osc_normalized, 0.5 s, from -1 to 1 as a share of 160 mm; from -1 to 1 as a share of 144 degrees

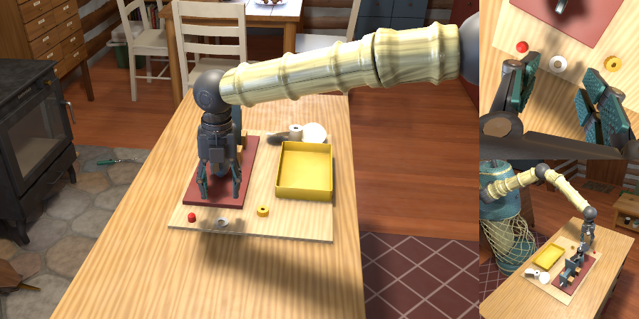R 940 -356 110, 0 0 -100, -99 13 0, 57. Camera 1005 481 720, -11 -83 -54, -99 14 -2

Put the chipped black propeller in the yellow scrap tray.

[-0.029, -0.333, 0.631, 0.000, -0.002, -0.057, -0.02]
